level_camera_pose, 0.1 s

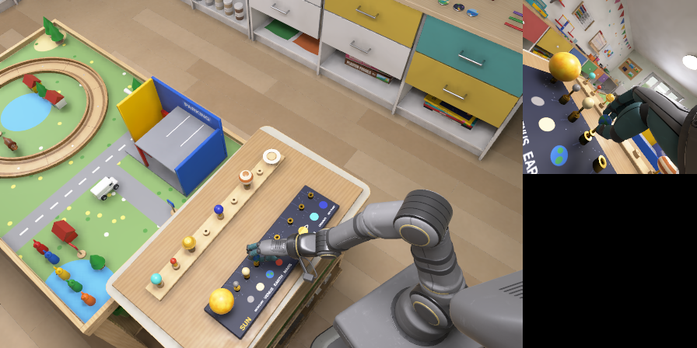R -56 1122 433, -48 88 5, -87 -48 13, 17, tips 13 24 104, 18 54 105, 4 54 105. Base. Camera 1970, -3 85 53, 100 4 0
R486780358452588505413452513017t500500500i500500500m500500500 B500500500

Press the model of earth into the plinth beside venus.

R486782358452588505413452513003t500502500i500499500m500499500
